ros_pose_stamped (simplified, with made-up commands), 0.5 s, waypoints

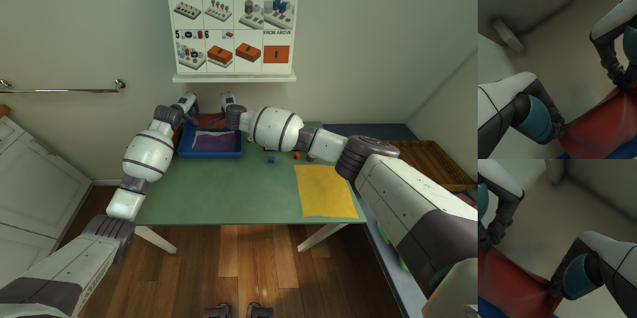R 926 63 143, 54 8 -83, 83 11 55, 0, tips 20 42 155, 26 60 154, 6 63 155. L 925 223 144, 54 -8 -83, -83 12 -55, 0, tips 19 -43 154, 27 -59 153, 6 -58 153. Base. Head 0 52. Camera 170 0 693, 61 0 -79, 0 -100 0
right_pose: {position: {x: 0.9263, y: 0.0633, z: 0.1430}, orientation: {x: 0.629, y: 0.723, z: 0.217, w: 0.188}}
right_gripper: {position: 0.0000}
right_thumb: {thumb_x: 0.0197, thumb_y: 0.0424, thumb_z: 0.1554}
right_index: {index_x: 0.0258, index_y: 0.0605, index_z: 0.1539}
right_middle: {middle_x: 0.0058, middle_y: 0.0625, middle_z: 0.1553}
left_pose: {position: {x: 0.9245, y: 0.2233, z: 0.1437}, orientation: {x: -0.627, y: 0.724, z: -0.217, w: 0.188}}
left_gripper: {position: 0.0000}
left_thumb: {thumb_x: 0.0195, thumb_y: -0.0426, thumb_z: 0.1542}
left_index: {index_x: 0.0267, index_y: -0.0590, index_z: 0.1533}
left_middle: {middle_x: 0.0057, middle_y: -0.0580, middle_z: 0.1533}
base: {forward: 0.0000, left: 0.0000, turn_left: 0.000}
head: {pan: -0.002, tilt: 0.909}

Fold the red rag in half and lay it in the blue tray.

right_pose: {position: {x: 0.9146, y: 0.0628, z: 0.1317}, orientation: {x: 0.633, y: 0.729, z: 0.196, w: 0.171}}
right_gripper: {position: 0.0005}
right_thumb: {thumb_x: 0.0242, thumb_y: 0.0783, thumb_z: 0.1417}
right_index: {index_x: 0.0289, index_y: 0.0434, index_z: 0.1469}
right_middle: {middle_x: 0.0067, middle_y: 0.0522, middle_z: 0.1496}
left_pose: {position: {x: 0.9132, y: 0.2236, z: 0.1332}, orientation: {x: -0.631, y: 0.730, z: -0.198, w: 0.173}}
left_thumb: {thumb_x: 0.0246, thumb_y: -0.0740, thumb_z: 0.1423}
left_index: {index_x: 0.0288, index_y: -0.0439, index_z: 0.1462}
left_middle: {middle_x: 0.0065, middle_y: -0.0523, middle_z: 0.1499}
